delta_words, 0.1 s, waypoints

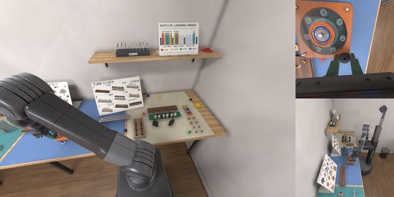R -617 612 327, -1 100 -1, 28 0 -96, 25. Base. Head -9 41. Camera 723, 0 66 75, 100 0 0

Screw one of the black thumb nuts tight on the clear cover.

R right 1 tipaway 0 open 14 B500500500 E501500
